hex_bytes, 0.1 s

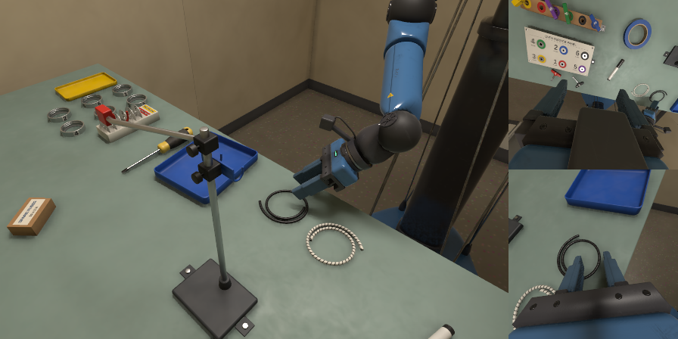R 93 494 520, -72 68 11, 15 0 99, 37. L 305 198 71, 0 100 0, -78 0 63, 94. Camera 530, -1 65 76, 100 1 0

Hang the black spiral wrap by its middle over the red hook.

7F980080780080080099E800800800800800800000
